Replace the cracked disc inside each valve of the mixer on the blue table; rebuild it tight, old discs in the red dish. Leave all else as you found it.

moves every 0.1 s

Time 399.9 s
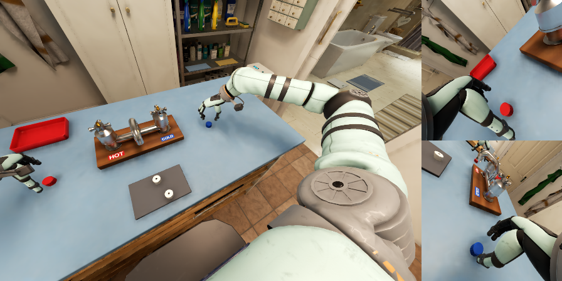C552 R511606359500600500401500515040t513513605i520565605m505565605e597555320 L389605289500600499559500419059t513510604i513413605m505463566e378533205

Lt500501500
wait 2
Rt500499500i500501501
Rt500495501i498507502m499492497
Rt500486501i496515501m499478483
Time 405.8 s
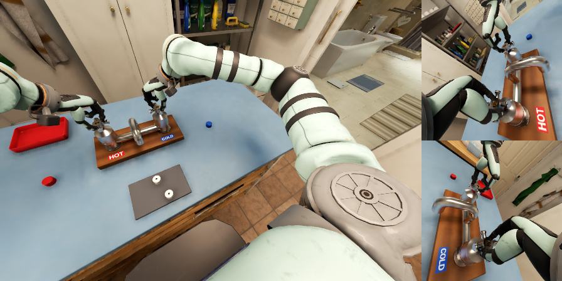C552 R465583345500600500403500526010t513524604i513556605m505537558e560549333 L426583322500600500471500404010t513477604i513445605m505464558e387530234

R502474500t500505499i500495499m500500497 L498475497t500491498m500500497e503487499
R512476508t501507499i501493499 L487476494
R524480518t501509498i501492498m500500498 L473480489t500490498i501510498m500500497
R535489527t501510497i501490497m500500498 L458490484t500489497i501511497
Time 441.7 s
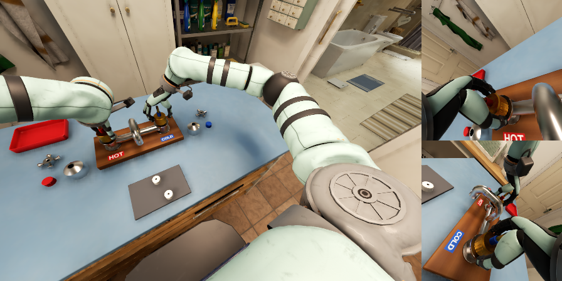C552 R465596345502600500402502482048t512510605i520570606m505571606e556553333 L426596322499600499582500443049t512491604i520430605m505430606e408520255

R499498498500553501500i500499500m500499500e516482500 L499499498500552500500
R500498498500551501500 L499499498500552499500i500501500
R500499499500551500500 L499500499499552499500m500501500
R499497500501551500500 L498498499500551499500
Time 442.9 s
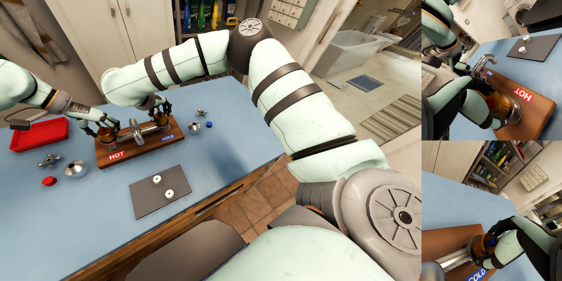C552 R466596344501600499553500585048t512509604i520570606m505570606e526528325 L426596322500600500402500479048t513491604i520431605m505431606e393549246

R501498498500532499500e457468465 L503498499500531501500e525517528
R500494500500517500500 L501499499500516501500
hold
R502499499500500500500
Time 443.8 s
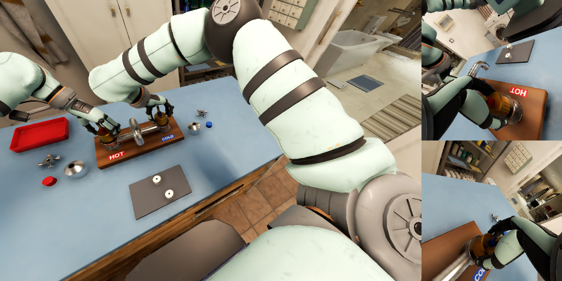C552 R465596345501600500571500571047t512510605i520570606m505569605e515519316 L426596322500600500400500500047t513491604i520431605m505432605e399554253

Lm500505500
Rt500505500i500495500m500495500 Lt500495500i500505500m500505500
Rt500499500i500495500m500494500 Lt500496500i500505500m500504500
Ri500494500m500494500 Lt500496500m500505500
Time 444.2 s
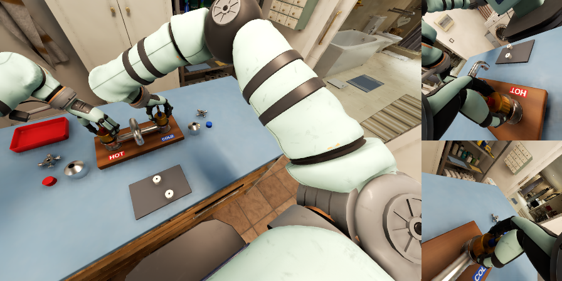C552 R465596345501600500570500571038t512512605i520564606m505562606e515519316 L426596323500600500400500499037t513486604i520436605m505437605e399554253

Ri500494500m500497500 Lt500499500i500501500m500501500
Rt501502500i500499500m500498499 Lt501493499i500502499m500502499
Rt501508499i500497499m500496498 L501499498t501487498i499505499m500504498
Rt501514498i499495498m500494497 Lt501484497i499507499m500506498
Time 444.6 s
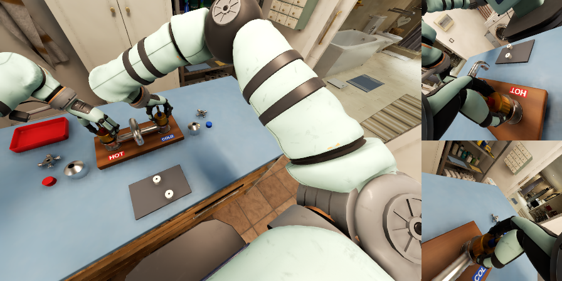C552 R465596345501600499570500571036t512512604i520562605m505561605e515519316 L426596322500600500400499499035t512485604i520437605m505438605e399554253

Rt501516497i499492498m500492497 Lt501484497i499508499m500507498
R501498499500488500500t501515498m500492498 L501498499500488500500
R501498499501471501500i499492499m500491498 L501498498500471500500
R500498499501458501500 L501498498500459500500m500507499
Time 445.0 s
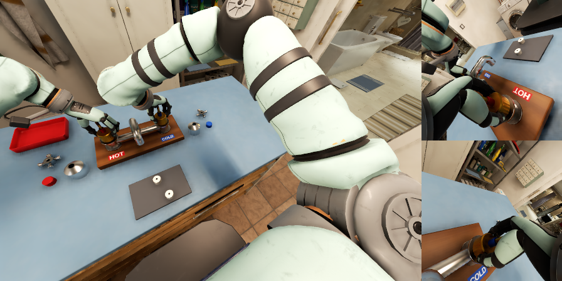C552 R465596345500600500547500588035t513514604i520562605m505560605e520518318 L426596322499600499404499471035t511485604i520437605m505438605e394554248

R500498499500451500500e540505520 L501498499500451500500
R501498499500449500500 L501498499501448500500
R500498498500448500500 L501498498501447500500
R500498498499447500500 L501498498501447500500t504484497
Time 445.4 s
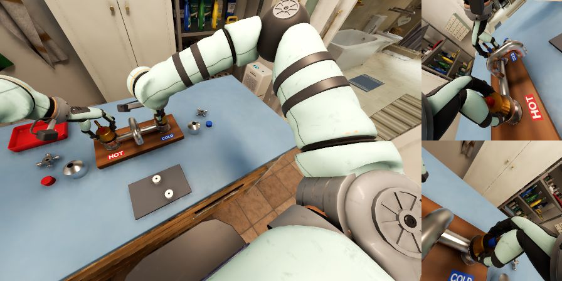C552 R465595344501600500470500595034t513514604i520562606m505561606e539521327 L426595322499600499454499411035t511485604i520438605m506438605e386547235

R501498498499447501500 L502498498501448500500
R501498498500449501500e537516507 L502498498500449499500
R501498498500450500500 L502498498500449500500
R501498498499450500500 L502498498501449501500
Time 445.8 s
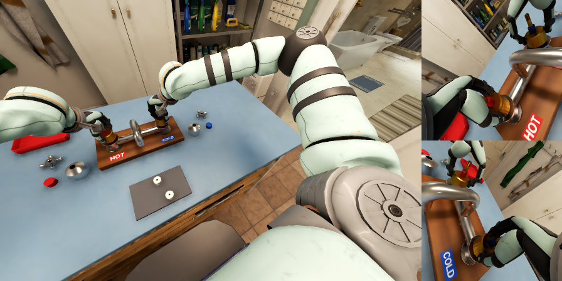C552 R465597345502600501411501546035t512515605i520562606m505561606e556529331 L425597322500600499529499404035t511485604i520437605m506438605e388538238

R501497498499451501500e512530506 L502498498501451501500t505485497
R501497498499452501500 L502498499500451501500
R502497499499450500500 L502498499499449501500
R501497499499448500500 L502497499499447501500
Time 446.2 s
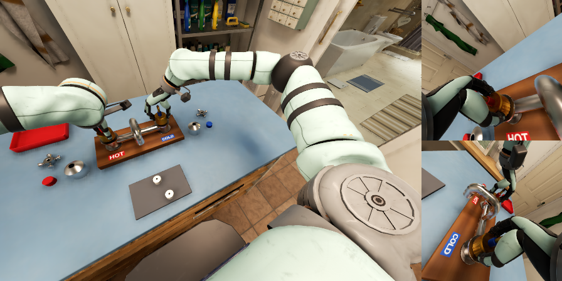C552 R465595345501600501404501472034t513515605i520563606m505561606e558541333 L426596322501600500587499452035t512485604i520437605m506438605e400530251

R501497498499447500500t500513498i499490498 L502497499500447501500
R501497498499450500500 L502498499500451501500e544487528
R501497498499459500500e457520495 L502498498499459501500e550479523
R502497499500471500500 L502497499499471501500e547479517
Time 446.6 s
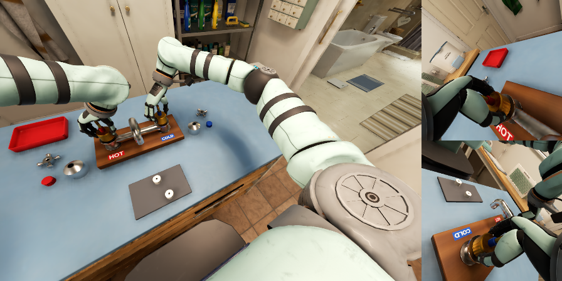C552 R465595344500600500439500421035t513515605i520562606m505561606e542551332 L426595321501600499599499512035t514485604i520437605m506438605e420521262

R502497499500486500500e481508495 L501497500500485501500
L501497500
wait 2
Rt500507499i500494499m500494498 Lt501492499i499505500m500504499
Rt500501500i500499500m500499500 Lt500499500i500501500m500501500
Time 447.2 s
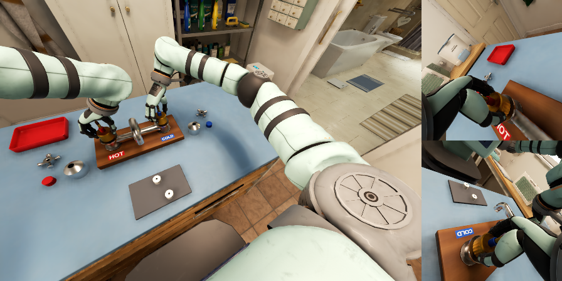C552 R465595344500600500450500414035t512515605i520562606m505561606e538554331 L426595322500600499597500525035t513485604i520437605m506438606e426518265

R502497499500502499500t500499500i500501500m500501500e497505499 L501497499500501500500t500501500i500499500m500499500
R502497499500505499500t500498500i500502500m500502500e500507499 L501498499500504500500t500501500i500498500m500498500
R501498499500518500500t500498500i500502500 L501498499500518500500t500502500i500498500m500498500
R501498499500533500500t500497500i500502500m500502500 L501498499500533500500t500503500i500498500m500498500
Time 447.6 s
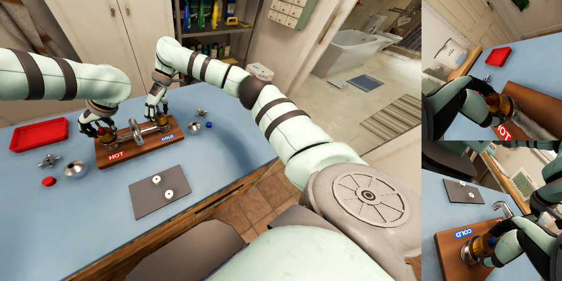C552 R465595344500600500439500421040t512513605i520565606m505565606e541556332 L426595322500600499599500512039t513487604i520434606m505435606e423518263

R501499498500545500500t500494500i499506500m500507499 L500498499500544500500t500505500i500495500m500494500
R500499499500551500500t501496500m500507499 L500499499501550499500m500494499
R500499499500553500500t501498500i500503500m500504499 L500499498501552499500t500502500i500498500m500496499
R499499498500553501500i500500499m500500499 L499499498500552500500m500500499
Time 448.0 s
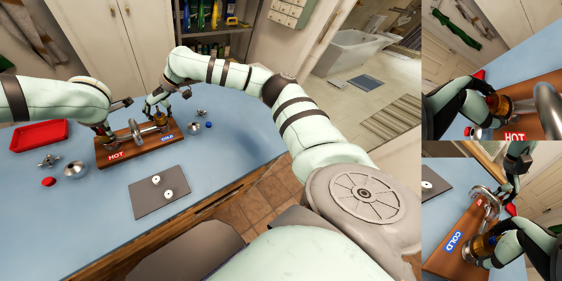C552 R465595345502600500402502482050t513508605i520571606m505571606e557553333 L426595322500600499582500443049t513491604i520430606m505429605e405520252

R499498497500552501500 L499499498500552499500m500501500e462519469
R500498497500551501500m500499500 L499499498500552499500
R500498498500551501500 L499499499500551499500
R500498500500551501500 L499499499500550499500
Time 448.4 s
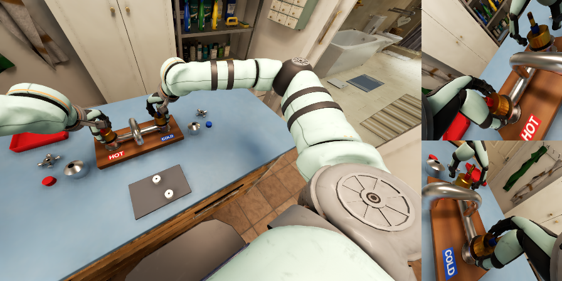C552 R465595344501600500418501557049t513508605i520570605m505570605e558544333 L426595322499600499516499401048t513491604i520430606m505430605e391527240

R500498500500550500500 L499499499500549499500
R500499499500549500500 L500499500501548499500e490531495
R500499499501550500500 L500499500500549498500
R500499499500551499500e450476488 L499499499500551499500
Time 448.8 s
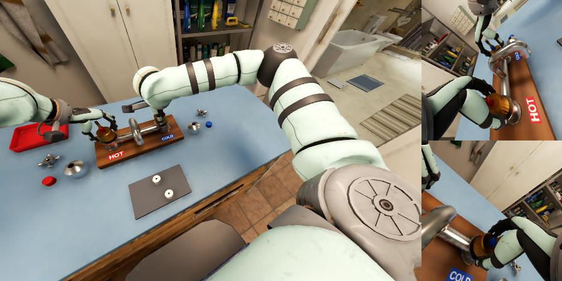C552 R465595345499600500480500598049t513508605i520570605m505570605e543537332 L426595322499600499445498417048t513491604i520430606m505430605e386539236

R500498499500552499500 L500499500500552499500
R501498499500553499500 L502499500500552499500
R502499498500547499500e451475473 L503498499500547499500e525522534
R502499498500538499500e452465464 L502498499500539500500e527520531
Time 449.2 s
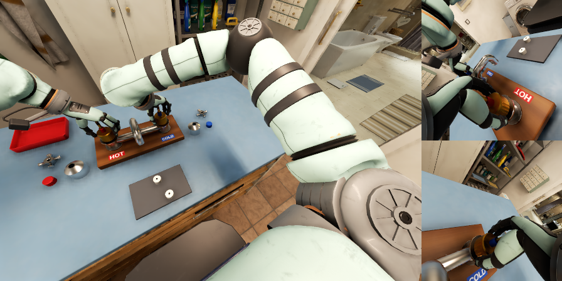C552 R465596344500600500553500585049t513508605i520570605m505570605e523525323 L426595322501600500402501478048t513491604i520430606m505430605e394550247

R501496499500525500500e465473469 L502499499500524501500
L502499498500509501500
hold
hold
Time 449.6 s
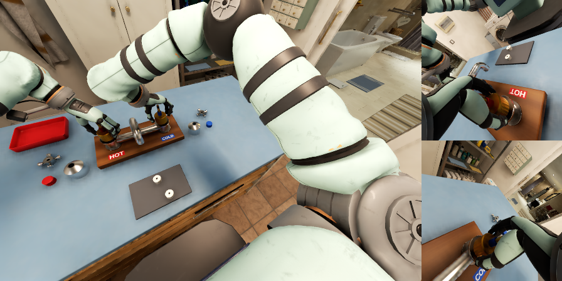C552 R465595344500600500570500571049t513508605i520570605m505570605e515517315 L426595322501600500400501500048t513491604i520430606m505430605e398553253

R501499500500500500500
hold
hold
L500498499
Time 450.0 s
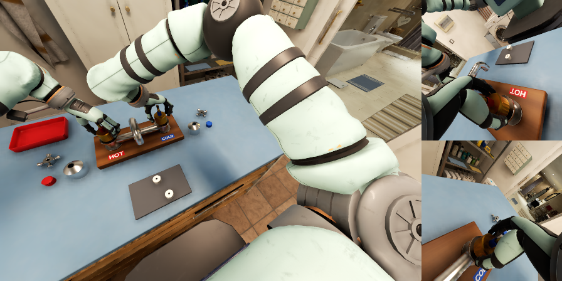C552 R465595344500600500571500571049t513508605i520570605m505570605e514517315 L426595322500600500400500500048t513491604i520430606m505430605e398553252

hold
hold
Ri500499500m500499500 Lt500499500m500501500
Rt500504500i500495500m500495500 L501499499t500495500i500505500m500505500
hold
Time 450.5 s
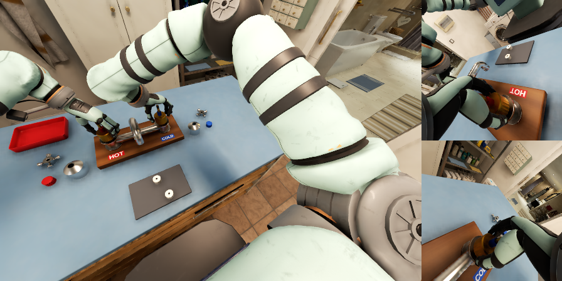C552 R465595344500600500570500571045t513510605i520567605m505567605e514517315 L426595322500600500400500500043t513489604i520433606m505433605e398553253

Rt500504500i500495500m500495500 Lt500495500i500505500m500505500
Rt500504500i500495500m500495500 Lt500496500i500505500m500505500
Rt500504500m500495500 Lt500496500i500506500m500501500
Rt500504500i500501500m500499500 Lt500499500i500501500
Rt500503499i500499500m500498499 Lt500493499i499503499m500503499
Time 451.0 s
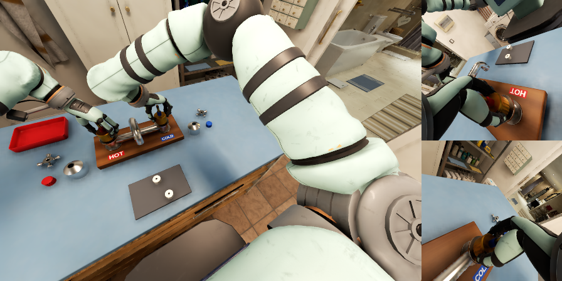C552 R465595344500600500570500571038t513514605i520564605m505564606e514517315 L426595322500600500400500500037t513486605i520436606m505435605e398553253

Rt500509498i500496499m500496498 Lt501487498i499505499m500506499
Rt501514497i500493499m500492498 Lt501485497i499507498m500507498
Rt501514497i499493499 Lt501485497i499509498m500509498
R501498499500488500500t501515497i499492499m500491498 L501498499500488500500
R501498499500471500500 L501498499501471500500
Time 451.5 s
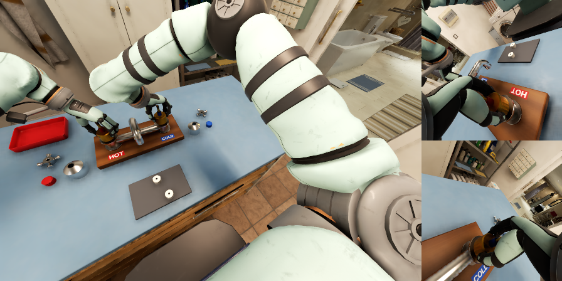C552 R465595344500600500565500576035t514515604i520563605m505563605e516517316 L426595322500600499400500493035t513484604i520437605m506436605e397553251

R501498499500458500500 L501498499501458500500
R501498499500451500500t500515497 L501498499500451500500
R501498500499449500500 L501498500500448500500
R501498500499448500500 L501498500501447500500
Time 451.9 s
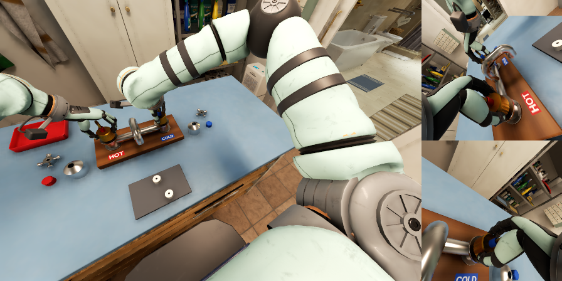C552 R465595345501600500490500599035t514515604i520562605m505563605e533519325 L426595322499600499437499423035t513484604i520437605m506437605e387550238

R502498499500448501500 L501498499501447500500
R502498499500448501500 L501498499501447499500
R501498499499448500500 L501498499500448499500
R502498499499449500500 L501498499500449500500
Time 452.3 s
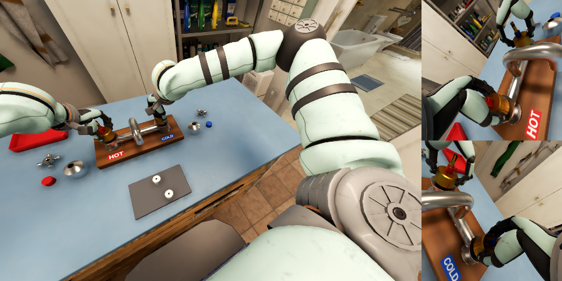C552 R465595344502600500422501562035t514515604i520563605m505563605e552527330 L426595322500600499511499401035t512484604i520438605m506437605e387539236

R502498499499451501500t498514498 L501498499501450500500
R501498500499452501500e512527505 L500498499501451500500
R501498500499452500500 L501498499500451500500
R501498500499450500500 L501498499499449501500
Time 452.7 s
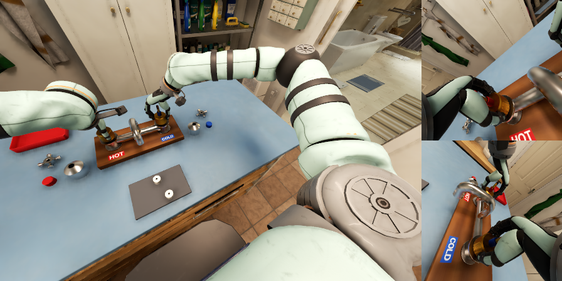C552 R465595345502600501400502492035t514516605i520563605m505563605e559538333 L426595322501600500576500435035t513484604i520437605m506437605e396532248

R501498500499448501500 L501498499499447501500
R501498500498447501500 L501498499500447500500
R501498499499451500500 L501498499500451500500
R500497499499458500500e456519494 L502499498499459501500e548480522
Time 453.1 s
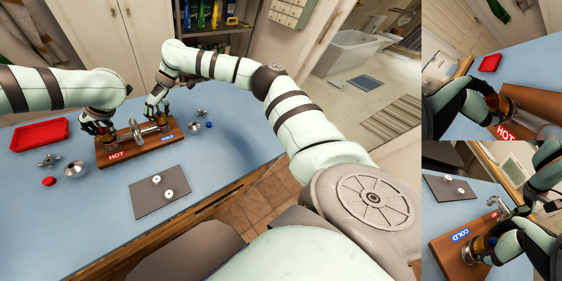C552 R465595345500600501433500426035t514516605i520564605m506564606e547549333 L426595322500600499600500506035t513484604i520437605m506437605e414525261

R500497499499470500500e464518493 L501498498500471501500e546477515
R501498499500486500500 L501497499501486500500
hold
R501498499500500499500
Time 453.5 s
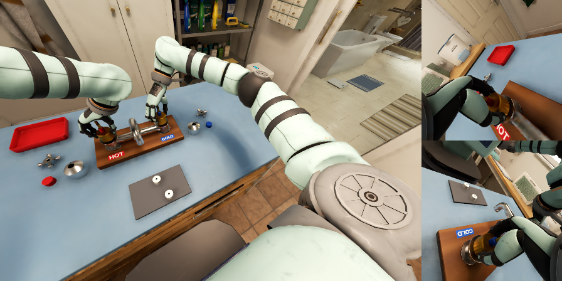C552 R465595345500600500449500414035t514516605i520564605m506564606e538553332 L426595322500600500597500525035t513484604i520437605m506437605e425519265

R501498499
Rt499507499i500495500m500494499 Lt501491499i500504500m500505499
Rt500501500i500499500m500499500 Lt500499500i500501500m500501500
Rt500499500i500501500m500501500e495505499 Lt500501500i500499500m500499500
R501498499500501499500t500498500i500501500m500501500 L501498499500501500500t500502500i500499500m500499500
